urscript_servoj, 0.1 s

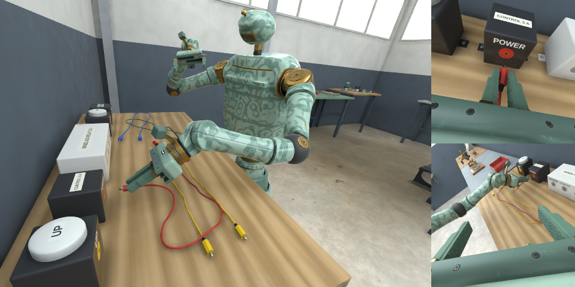R joints 64 38 -18 144 -130 96 8, 395 -78 320, 44 81 -39, 81 -54 -22, 110. L joints 58 35 -41 80 -157 56 3, 729 264 64, 81 -18 -56, -22 -98 0, 14. Torso joints 279. Base. Camera 821 693 369, -56 -72 -40, -81 58 10
servoj([1.1236, 0.6575, -0.3154, 2.5055, -2.2619, 1.6687, 0.1392]) # right
rq_move(0) # right
servoj([1.0178, 0.6163, -0.7193, 1.4005, -2.7398, 0.9845, 0.0541]) # left
rq_move(221) # left
set_torso([0.279])
set_base([0.000, 0.000, 0.0000])

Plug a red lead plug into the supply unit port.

servoj([1.1247, 0.6569, -0.3160, 2.5063, -2.2622, 1.6691, 0.1403]) # right
servoj([1.0289, 0.5894, -0.7223, 1.3592, -2.7654, 0.9777, 0.0674]) # left
rq_move(254) # left
set_base([0.000, 0.000, -0.0002])
